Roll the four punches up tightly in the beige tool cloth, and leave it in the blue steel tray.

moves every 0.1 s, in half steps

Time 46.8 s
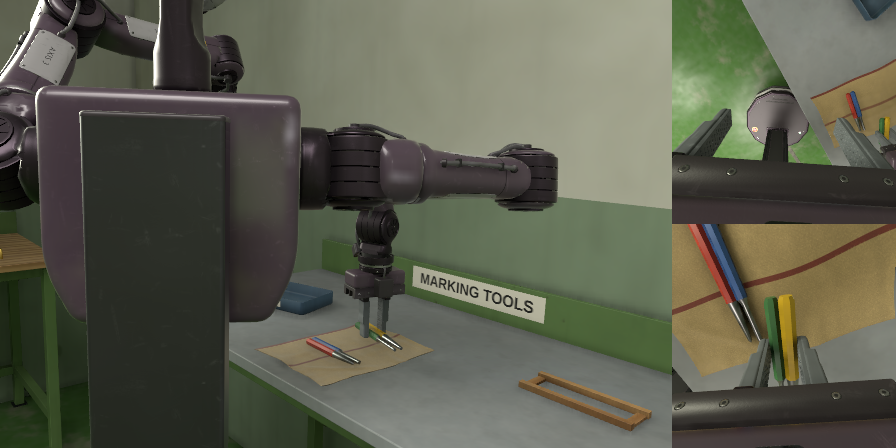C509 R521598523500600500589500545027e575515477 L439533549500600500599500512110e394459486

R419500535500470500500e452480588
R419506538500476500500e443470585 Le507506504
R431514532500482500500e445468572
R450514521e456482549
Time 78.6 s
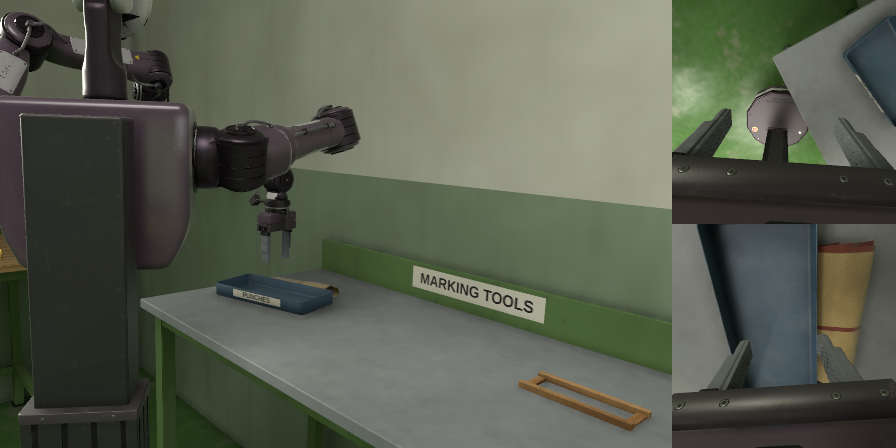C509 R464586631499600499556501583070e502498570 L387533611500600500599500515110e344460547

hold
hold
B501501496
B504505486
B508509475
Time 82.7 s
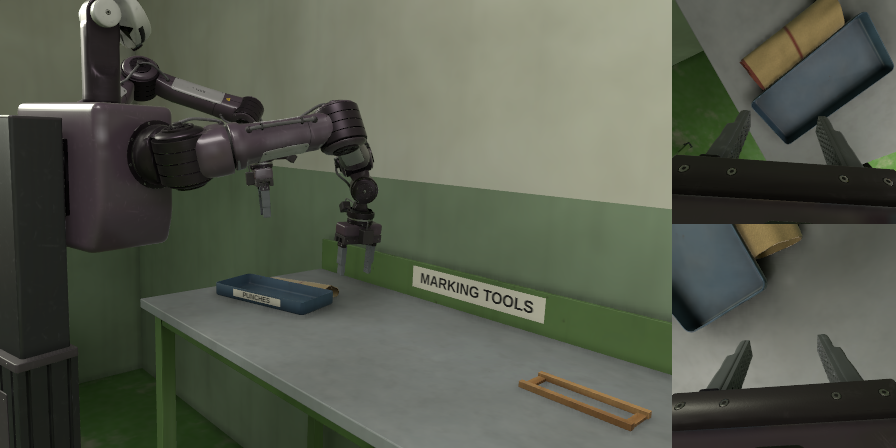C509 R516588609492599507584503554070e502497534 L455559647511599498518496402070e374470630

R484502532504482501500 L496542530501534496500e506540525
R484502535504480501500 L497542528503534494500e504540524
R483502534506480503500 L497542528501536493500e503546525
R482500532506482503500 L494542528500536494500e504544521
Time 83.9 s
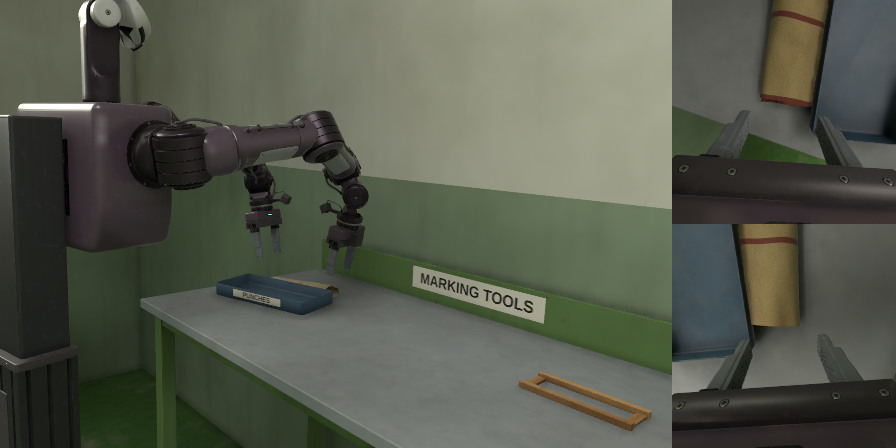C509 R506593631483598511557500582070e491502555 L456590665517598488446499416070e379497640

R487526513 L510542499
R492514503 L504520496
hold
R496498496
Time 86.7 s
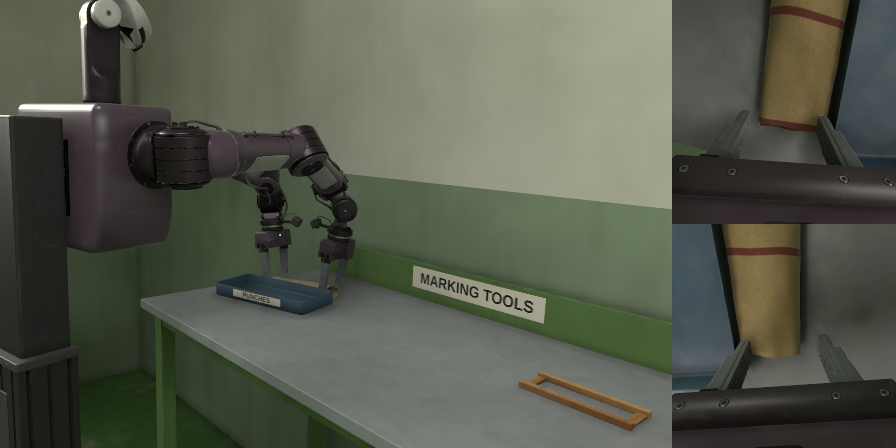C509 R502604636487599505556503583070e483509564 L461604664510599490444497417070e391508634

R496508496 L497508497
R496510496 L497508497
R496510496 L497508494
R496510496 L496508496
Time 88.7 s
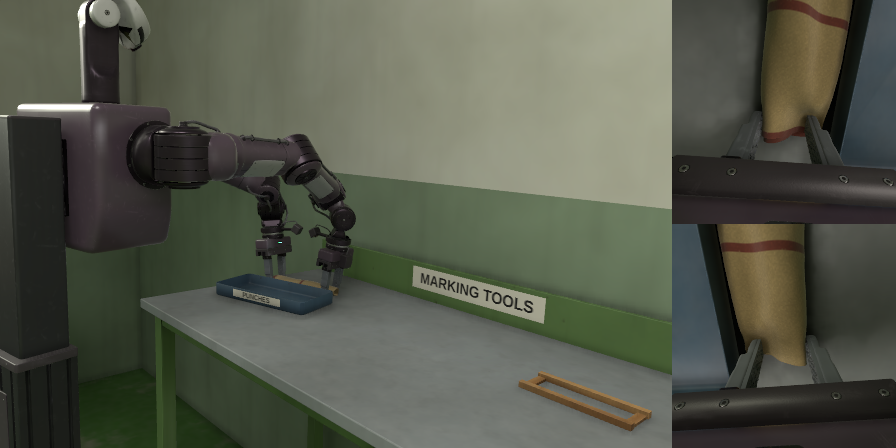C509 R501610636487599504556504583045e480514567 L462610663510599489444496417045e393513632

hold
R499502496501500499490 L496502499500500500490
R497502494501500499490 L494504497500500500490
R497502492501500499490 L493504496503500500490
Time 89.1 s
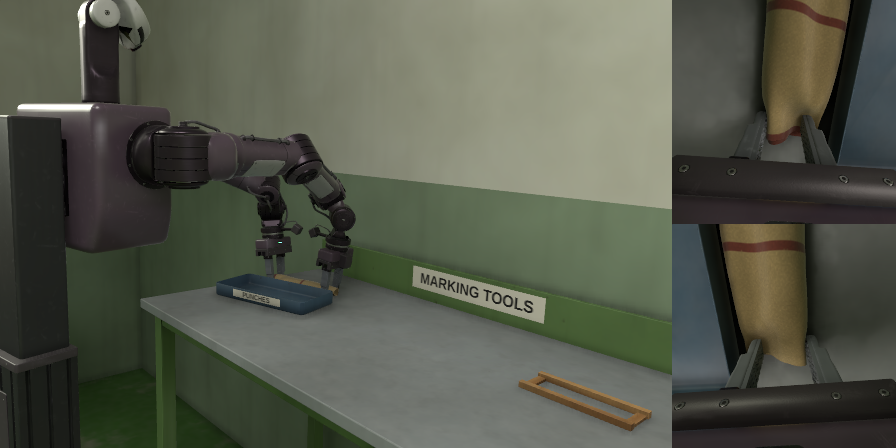C509 R501610636487599504556504583045e480514566 L462610663510599488444496417036e393513632

R494504489 L492504494503500500490
R493502487503500497490 L490504493503500500490
R493504487503500497490 L489504489504500499490
R493504487501500499490 L490504490503498497491
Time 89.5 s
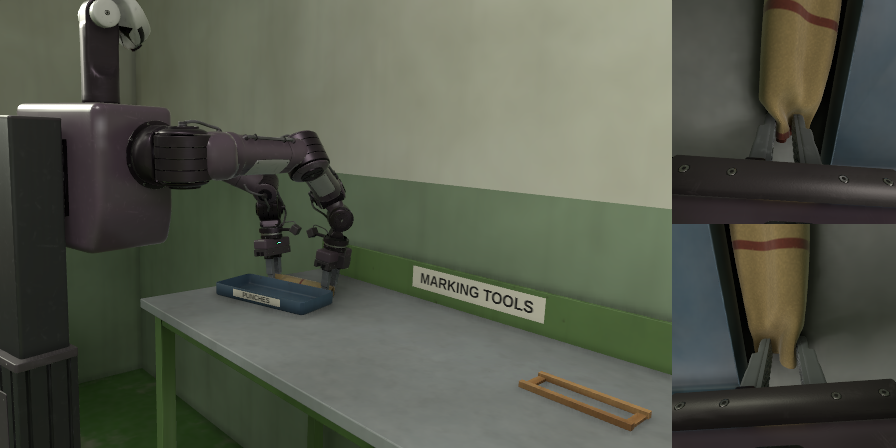C509 R500610634488599506556502583025e484512563 L461609661510599491444498417017e390511634

R493504487501500499490 L490504493500498500492
R496504490501500499491 L492504494500500500495
R497504492500500500492 L493504496501500501495
R497504494500500500494 L492504497501500501495
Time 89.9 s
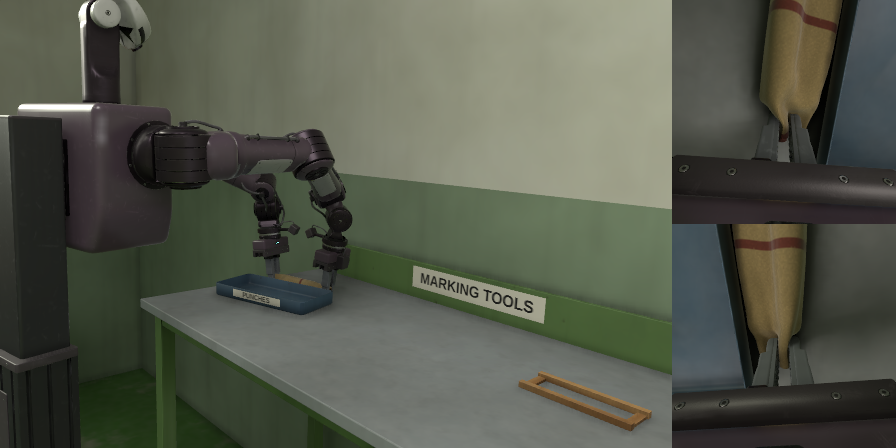C509 R499610633488599507556501583010e487511561 L461609661511599491444499417010e389510636

R497504494500500500495
hold
L493506499499500501500
R499504493
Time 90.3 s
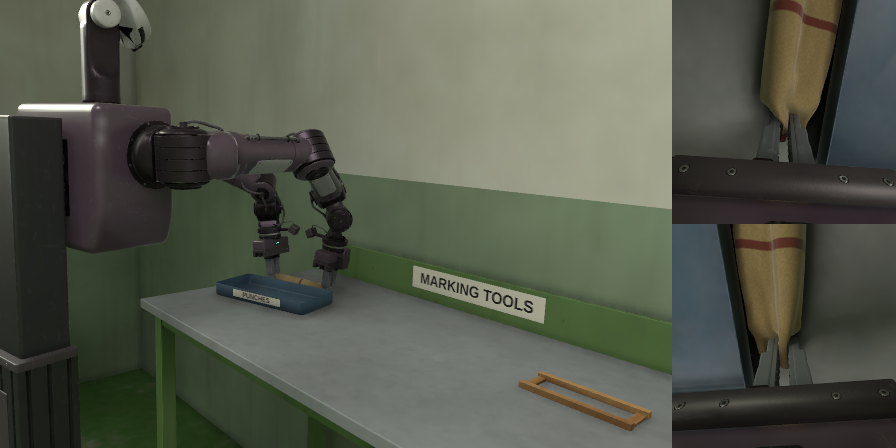C509 R499610633488599507556501583009e487511560 L461609661511599491444499417008e389510636

hold
hold
R497500494 L492502497
R499496496 L494496497501500501500
R499488499 L496490499
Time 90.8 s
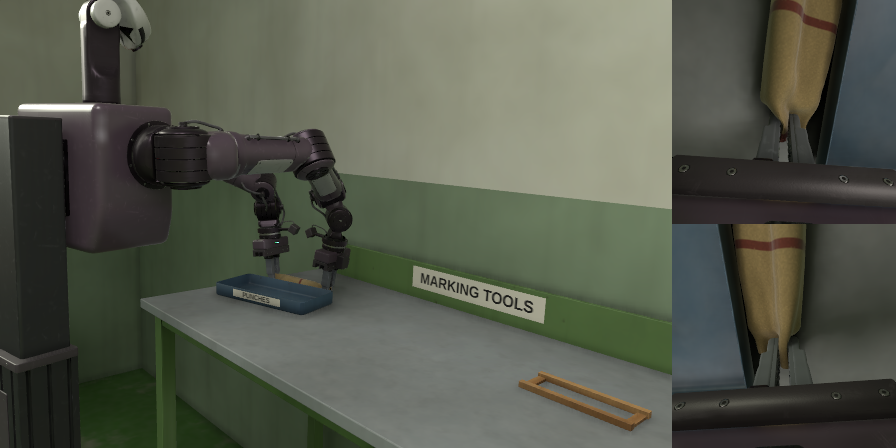C509 R499609633488599507556501583009e487511560 L461609661511599491444499417008e389510636

R499480501500500497500 L497482497503500500500
R497476503 L500476497
R496472501501500499500 L500470497
R496470501 L500470497
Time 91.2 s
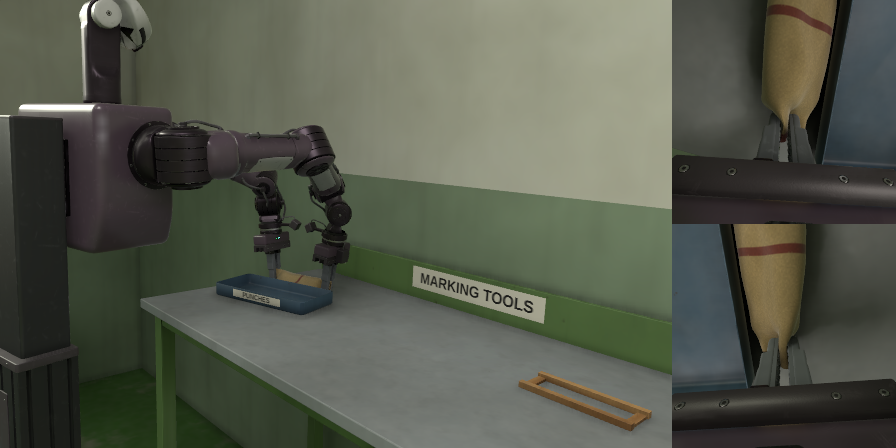C509 R499605635489599507556501583008e487508560 L461605661511599492444500417007e388507636

R499472501 L500470500
R496474501 L501468499
R496474501 L501470499
R497480500 L499478499
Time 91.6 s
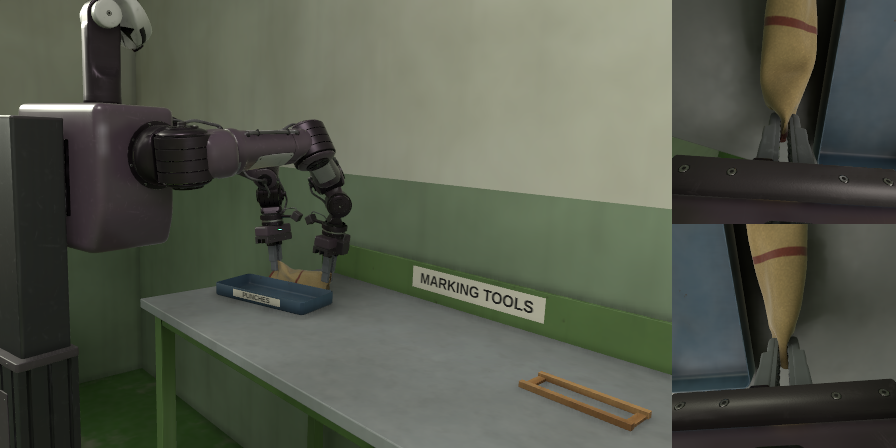C509 R499600636489599507556500583008e486506560 L462599661511599492444500417007e388504635

R496486499 L497484497
L497492497500500497500
R497496497 L497496497
hold
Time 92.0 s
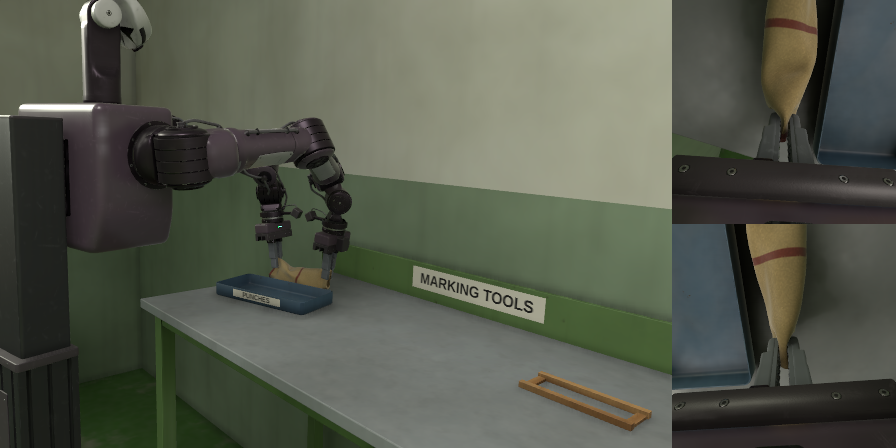C509 R499598636489599507556500583008e486505561 L463597661512599492444500417007e388503636

hold
hold
hold
R494496494 L496496496
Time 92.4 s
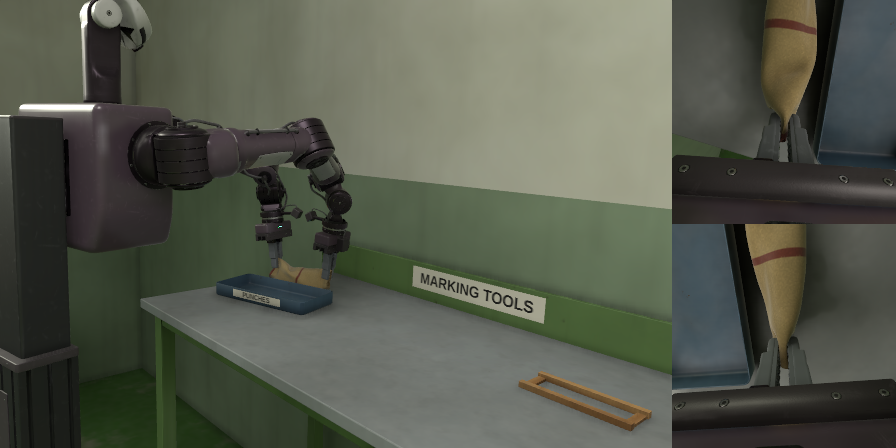C509 R499598636489599507556500583008e486505561 L463598661512599492444500417007e388503636

L494494494
R497496494
hold
hold
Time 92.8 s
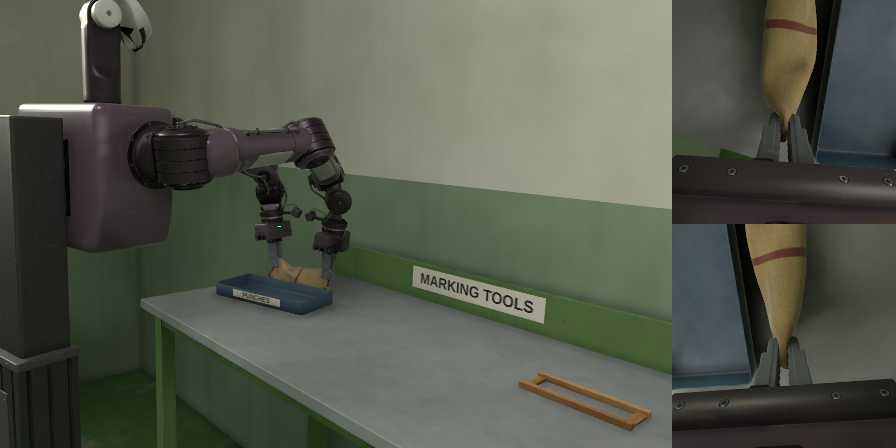C509 R499598636489599507556500583008e486505560 L462597661512599492444500417007e387503636

hold
R496488496 L496490496
R493478493 L494478494
R492468486 L490468490
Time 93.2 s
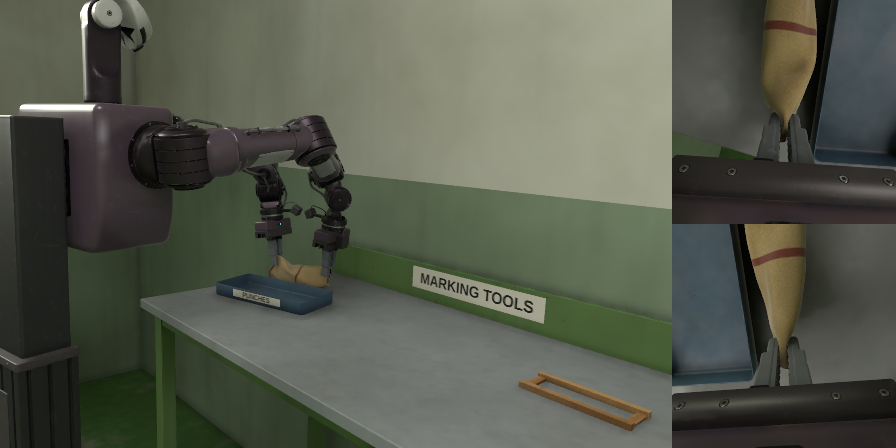C509 R498596636489599507556500583008e487504560 L462595660512599492444500417007e387502636

R487464479 L484464482
R477470469 L476470467
R469482458 L469480458
R468494450 L468492453
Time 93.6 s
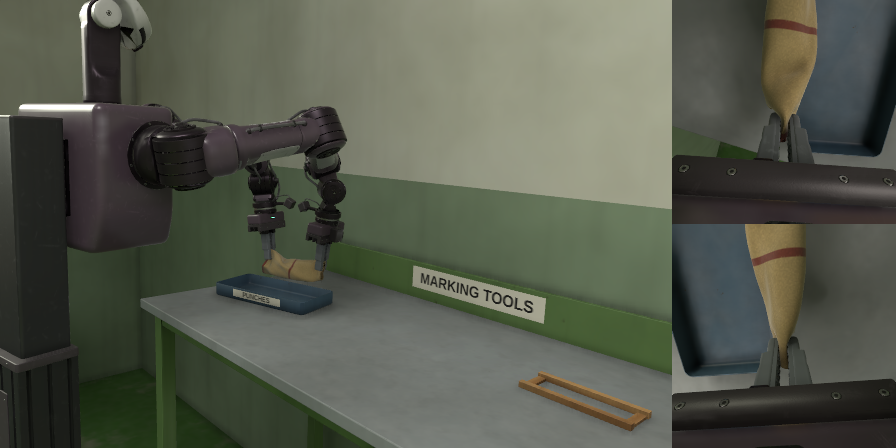C509 R493591628489599507556500583008e492499552 L457590653512599493444500417007e380497640

R468502450 L466502452
R468512453 L468510453
R469518455 L469516455
R472524460e513508479 L472524460e490508507
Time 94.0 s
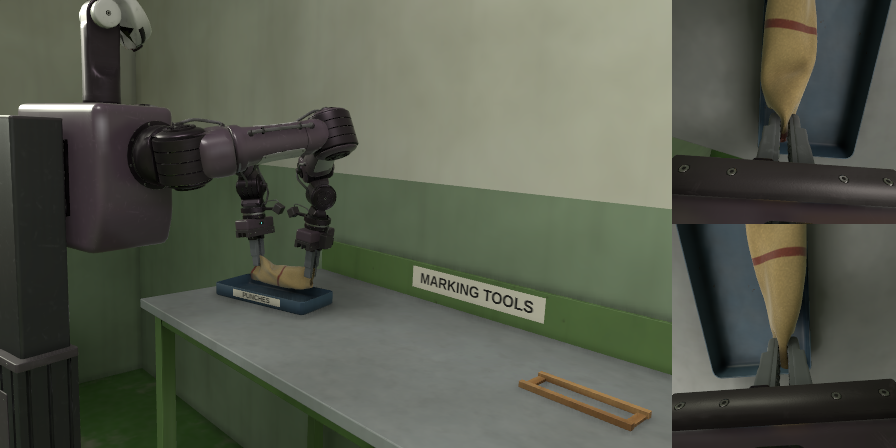C509 R488593619489599507556500583008e498500543 L451592644512599493444500417007e372497644

R476526465e510508484 L476528465
R477526469e509514489 L477526469
R480524472e509514489 L479526473
R484520476501500501500e506512492 L482524479
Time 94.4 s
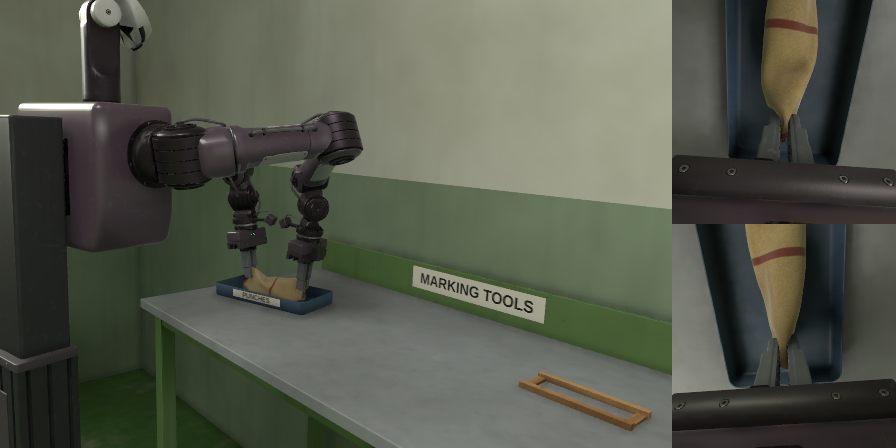C509 R483600612489599507556500583008e501502539 L446600637512599492444500417007e370499645

R489518480 L486520483
R493518487 L490520490
R500518494 L493520499
R506518500 L497518506
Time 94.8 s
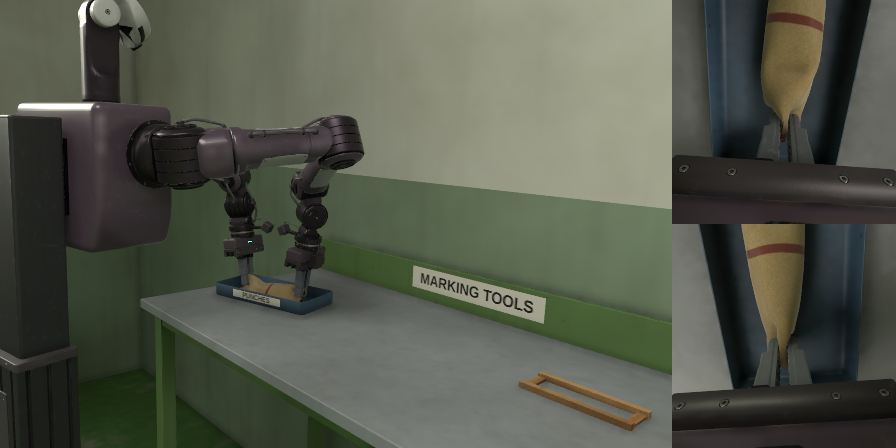C509 R482605610488599508556500583008e502504537 L445605636512599492444500417007e369502646

R506516503 L499516507
R503512503 L499512504
R503508503 L499506504
L499502501
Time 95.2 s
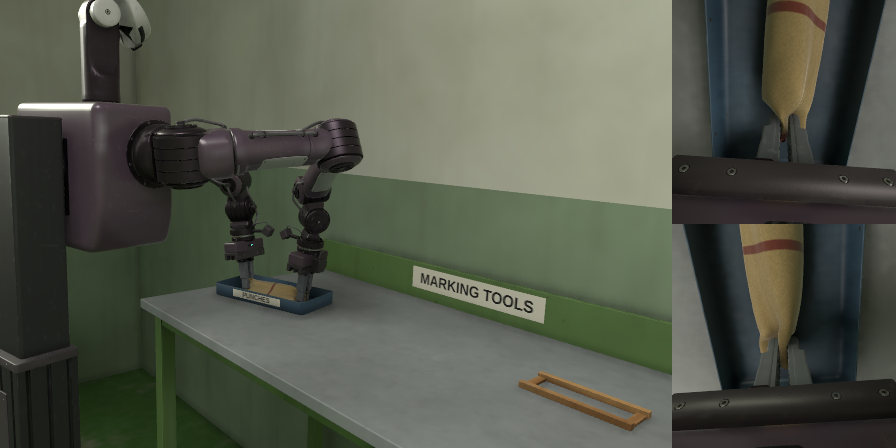C509 R484607611488599508556500583008e501505539 L445607637512599492444500417007e370504646

hold
hold
R499498499500500500500
hold
hold
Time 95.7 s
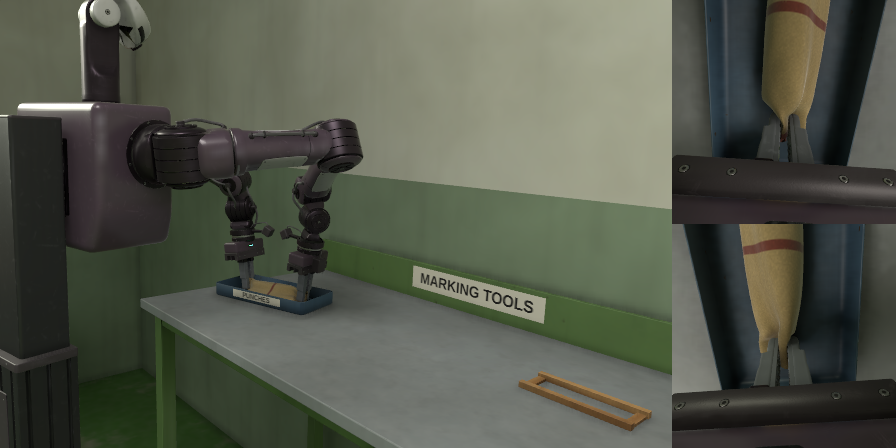C509 R484607611488599508556500583008e501505539 L445607637512599492444500417007e370504646

hold
R499500499500500500526 L499500499501500501527
hold
hold
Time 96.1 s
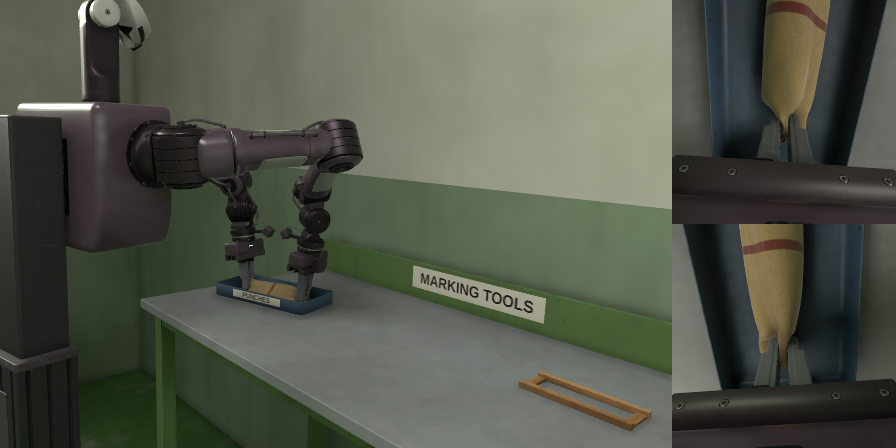C509 R484607611488599508556500583008e501506539 L445607637511599493444500417007e370504645

L497500500
hold
hold
hold
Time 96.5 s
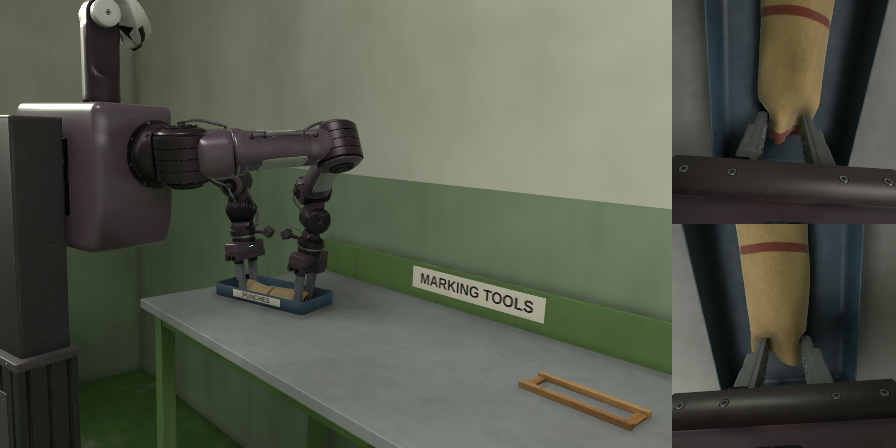C509 R484607611488599508556500583034e501506539 L445607638511599493444500417034e370504645

hold
hold
hold
hold
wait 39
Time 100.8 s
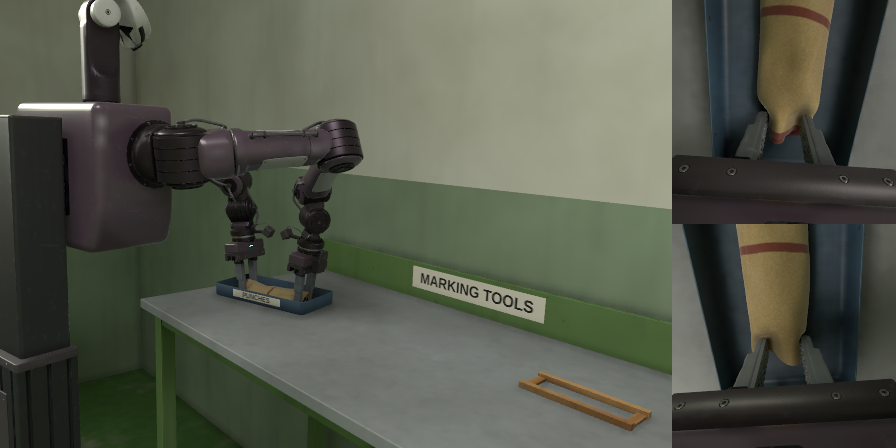C509 R484607611488599508556500583034e501506539 L445607637511599493444500417034e370504645

hold
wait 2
R499492496 L496490499
R501482496500500497500 L494480500
R506466492 L490466504
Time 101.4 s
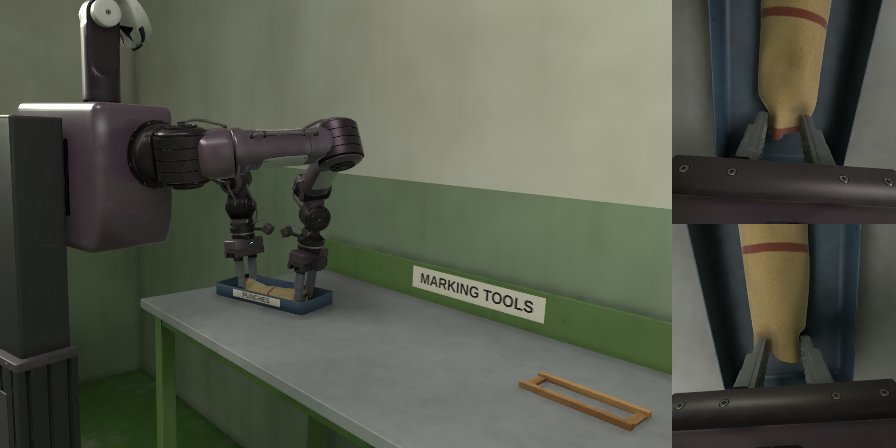C509 R484605611489599508556500583034e501505538 L445604638511599493444500417034e370503646

R513450487500500500540 L483452508499500499540
R525436477500500500540 L472436514499500499540
R538426468500500500540 L459426521500500500540
R547422462500500500540 L450422527501500501540e449458503
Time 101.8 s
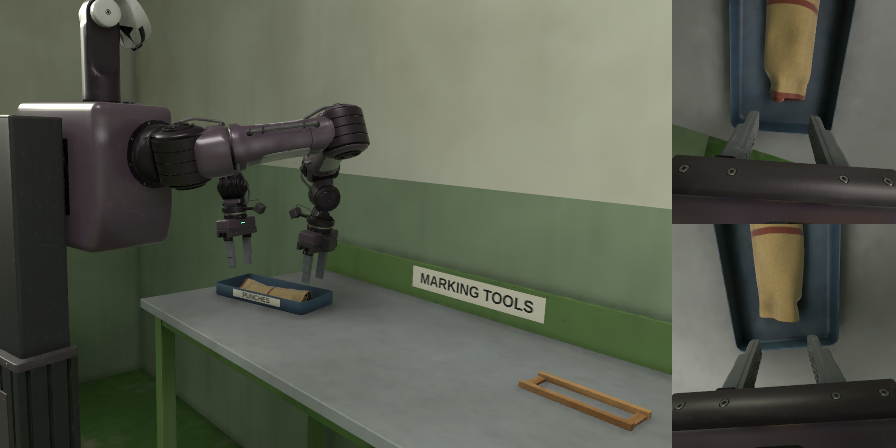C509 R491590605489599508556499583056e504498530 L438590642512599493444500417060e361496647

R550420459500500500540 L448420527500500500540e448456498
R541434465499500501540 L456434521500500500540
R528456475497500500536 L469456514499500501536
R516478487 L484478510
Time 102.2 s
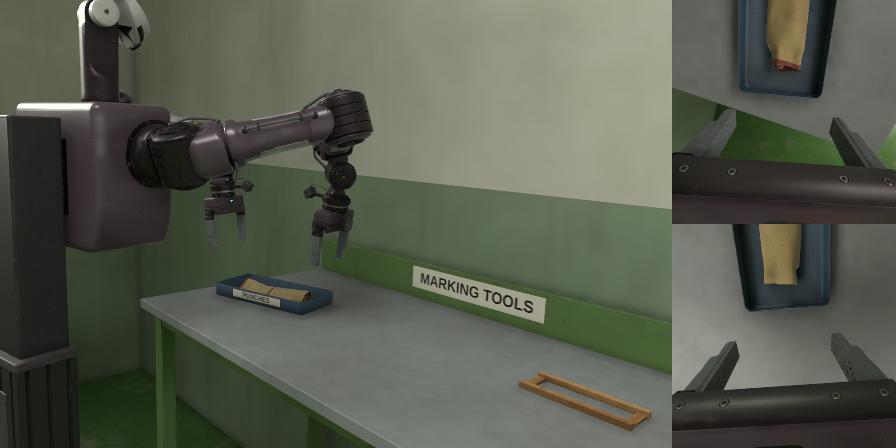C509 R500577599489599508556500583106e505493521 L429578646512599492444500417108e350488647

R506492497 L496492504
R500498500500500500500
hold
hold
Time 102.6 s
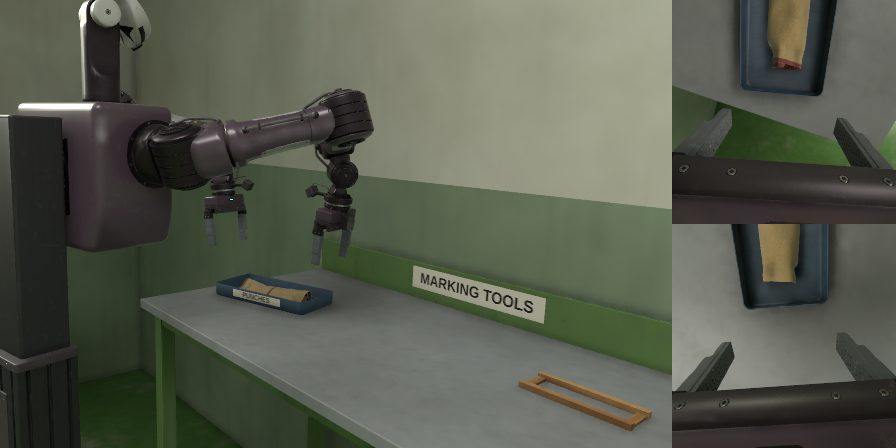C509 R500577599489599507556500583110e505492521 L430577647511599492444500417110e349488647

hold
hold
hold
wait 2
R497500500 L497500500
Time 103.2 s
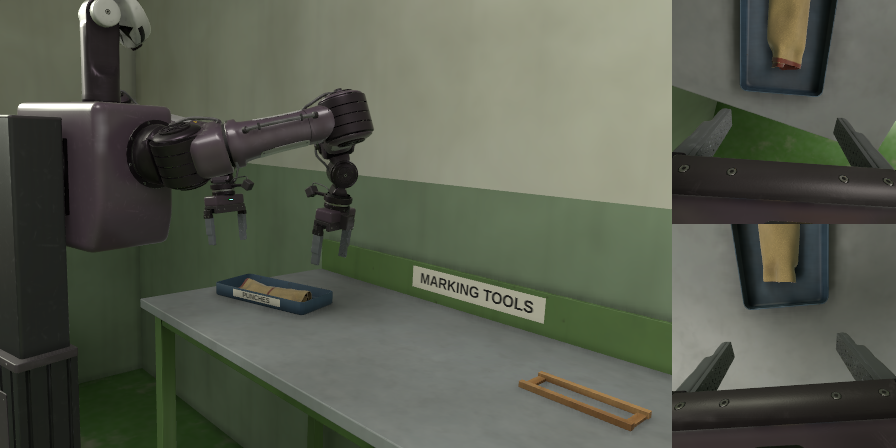C509 R500577599489599507556500583110e504492521 L430577647511599492444500417110e349488647

R499500501 L499500501
hold
hold
hold
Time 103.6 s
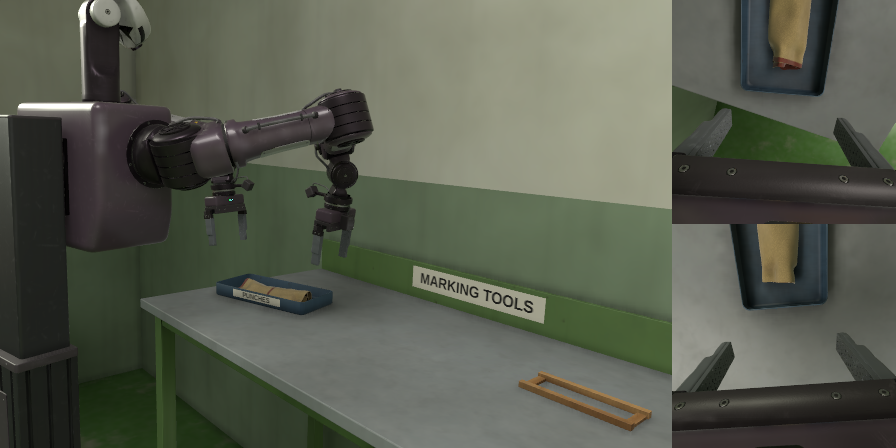C509 R500578599489599507556500583110e504492521 L430578647511599492444500417110e350488647

hold
hold
hold
hold
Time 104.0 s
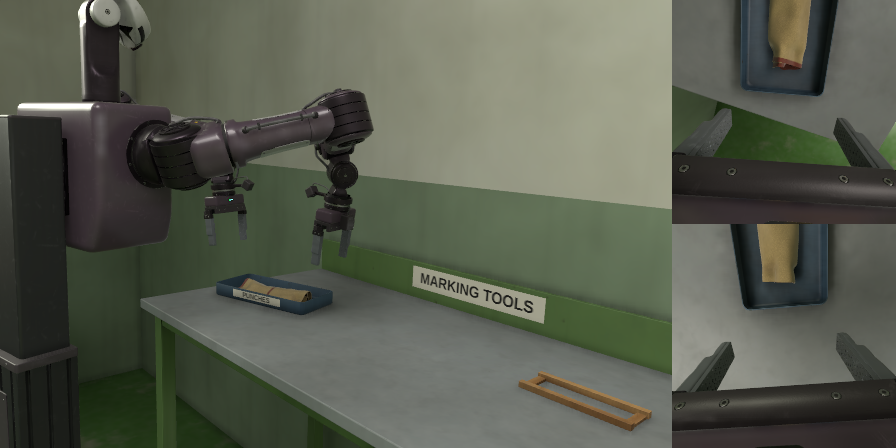C509 R500577599489599507556500583110e504492521 L430577647511599492444500417110e350488647

hold
hold
hold
hold
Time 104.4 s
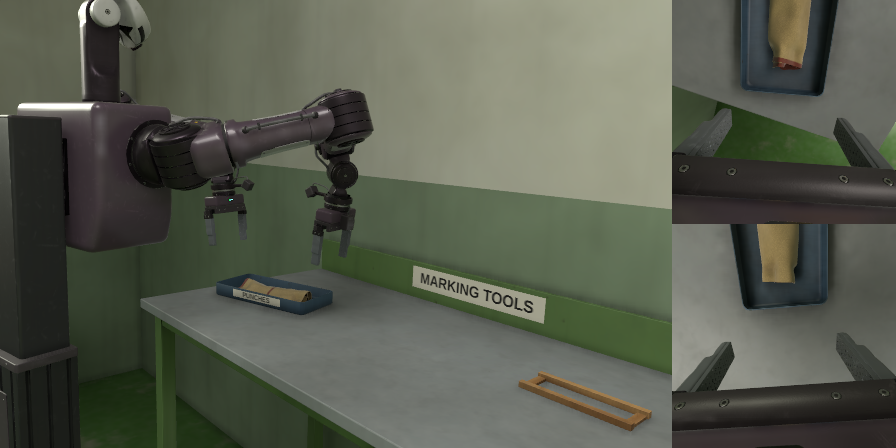C509 R500577599489599507556500583110e504492521 L430577647511599492444500417110e350488647

done
